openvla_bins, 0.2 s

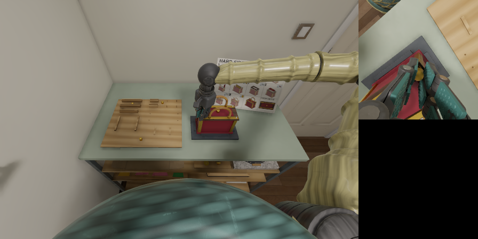R 115 -24 738, 0 63 77, -59 -62 51, 13. Base. Head -10 51. Camera 727, 0 -63 -78

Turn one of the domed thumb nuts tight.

128 128 128 128 176 189 1 128 128 128 128 128
